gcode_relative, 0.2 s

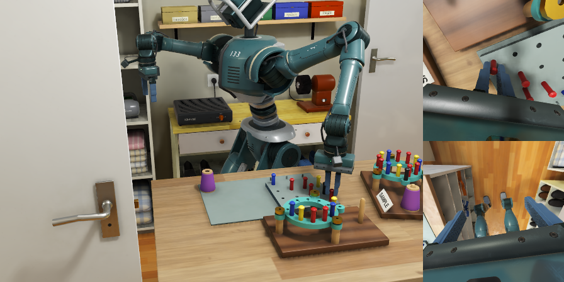R 437 -73 240, 0 0 -100, 0 -100 0, 110. L 72 619 56, 0 0 -100, 66 -75 0, 14. Base. Camera 859 1546 673, -36 -86 -36, -92 40 -3

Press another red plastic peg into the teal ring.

T2 G91 G1 X0.0 Y0.0 Z0.0 A0.0 B0.0 C0.0 S0.0
